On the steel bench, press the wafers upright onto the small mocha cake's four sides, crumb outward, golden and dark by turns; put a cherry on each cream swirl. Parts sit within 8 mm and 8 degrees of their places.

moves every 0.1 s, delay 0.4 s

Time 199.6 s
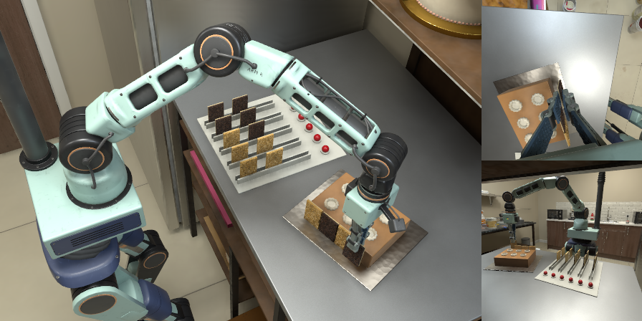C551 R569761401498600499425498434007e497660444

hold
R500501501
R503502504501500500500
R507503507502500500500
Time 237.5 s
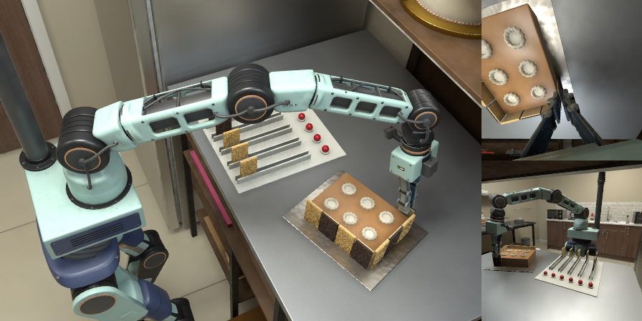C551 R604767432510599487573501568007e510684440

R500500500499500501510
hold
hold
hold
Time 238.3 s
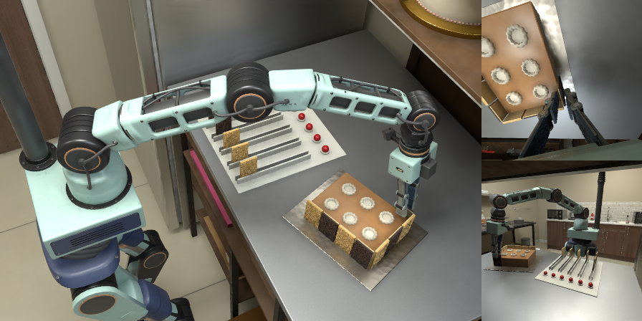C551 R603767431510599487573502568017e509683440

R498484501500501500505
R489485504501507499500
R477488509502513499500
R466491514503518499500
R458494517504523500500
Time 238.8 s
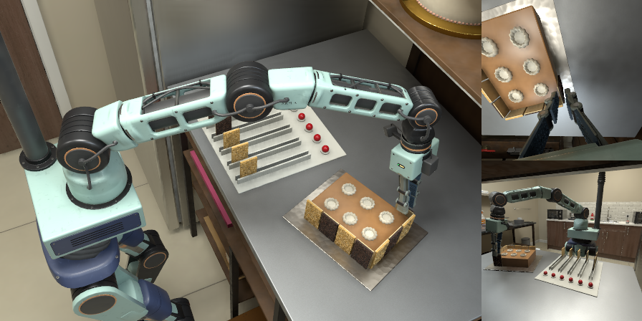C551 R603764431510599487573502568017e509683440

R451496519504528500500e470459518
R447498521504531500500e468462521
R443500523504533501500
R441501523504535501500
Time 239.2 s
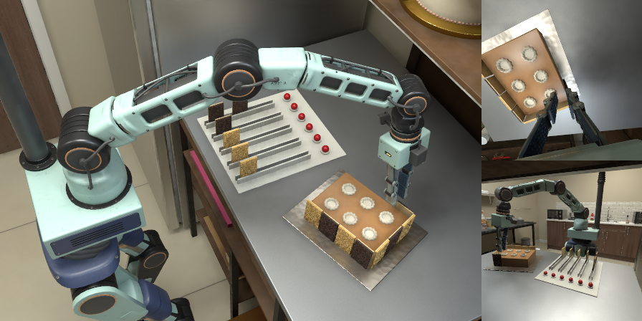C551 R594758435509599488584499554022e502669442

R441502523503536502500
R441503524503537502500
R441504524502537502500
R441504523502537502500
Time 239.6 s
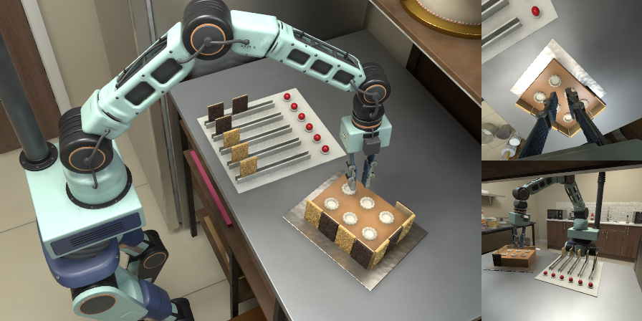C551 R572757444505599490599496512022e488651450

R443504523502535503500
R446504522501532503500
R450504521500529503500
R453504519500526503500
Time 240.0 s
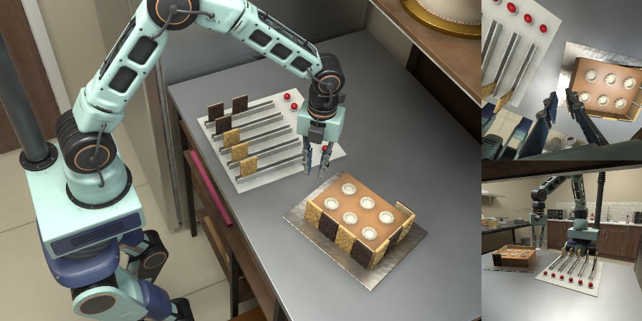C551 R550758452501600493594496465022e473640456

R463503515500521502500
R473503511500516502500
R485502506500509502500
R495501502
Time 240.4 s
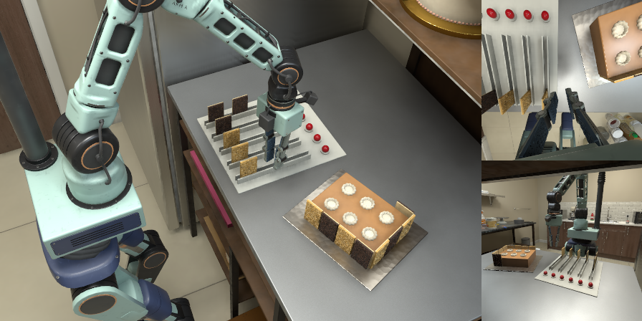C551 R523760463495600495561499421022e459633458

R500500500
hold
R500502500
R500511500
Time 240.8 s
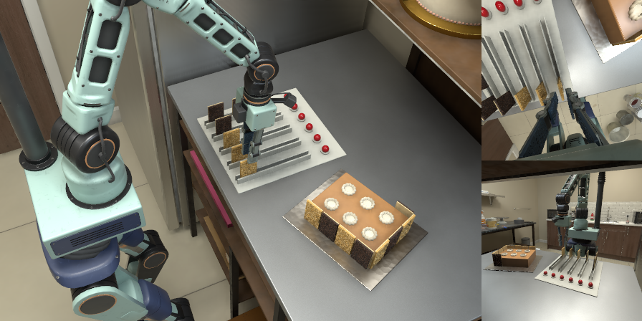C551 R510761468492600496540500408022e453631458

R500520501500500501500
R501518501
R500510501
R500504500
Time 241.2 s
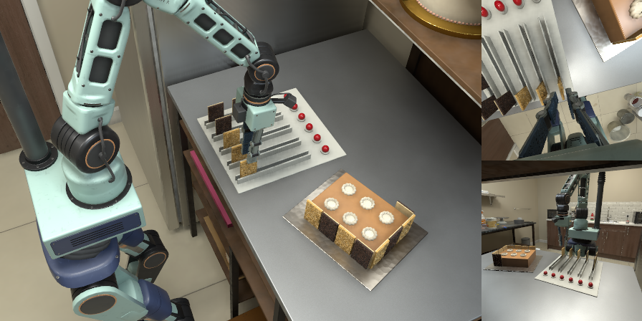C551 R510761468492600496540500408022e453631458

hold
R500500500
R500499500500500500486
hold
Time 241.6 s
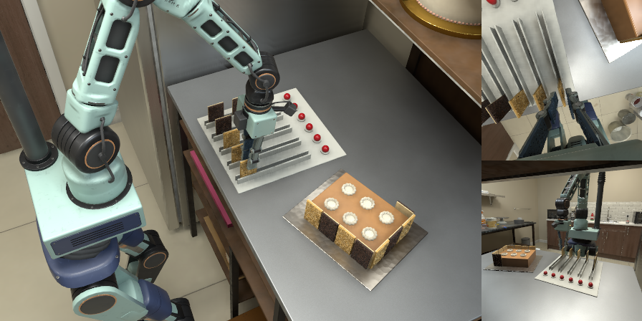C551 R510768468491599496540500408022e458634461

R500500500
hold
hold
hold
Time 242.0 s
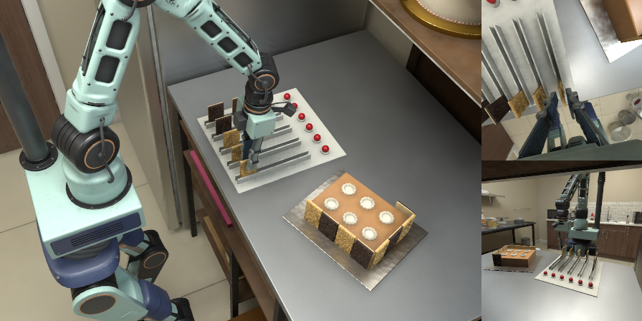C551 R510768468491600496540500408020e458634462

R500494500
R500488500
R500484500
R502483500500499500500
R513482500501492499500
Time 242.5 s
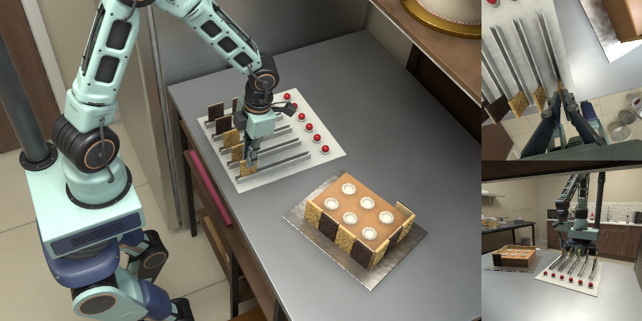C551 R510768468491600496540500408007e458634462

R527481499501485498500e503501500
R539482498501478498500
R547483498502472498500
R555484496502467497500
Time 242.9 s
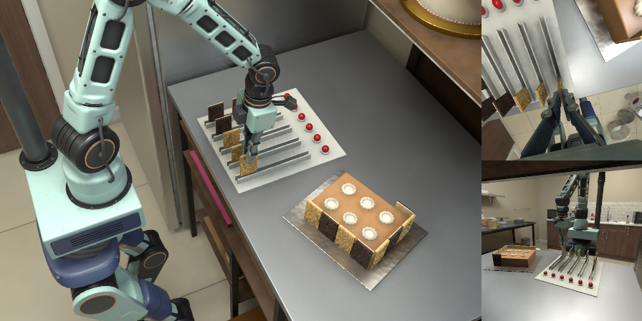C551 R510762468491600496540500408007e454632459

R559486495501464496500
R561488495500462495500
R562491493500460495500
R561495491499460495500
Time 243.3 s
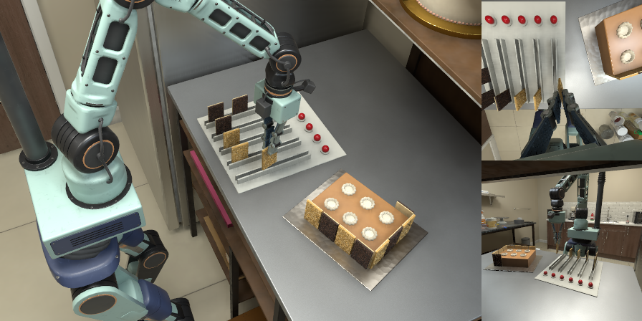C551 R526754468495600497567501426007e459633459

R562498488498460496500
R560503486498462496500
R557509483497463497500
R550515478497467498500
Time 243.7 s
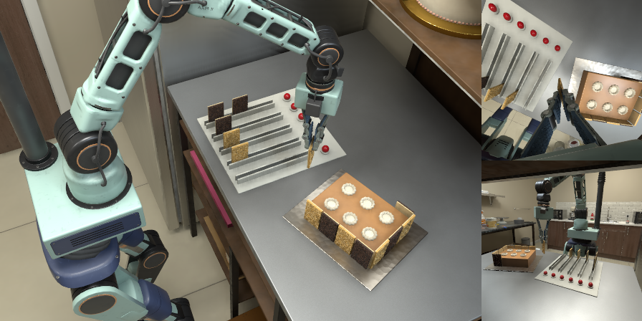C551 R552749466502600497596498472007e472640457

R544521475496472499500
R536526473496477500500
R528528473497481501500
R520527475497486501500
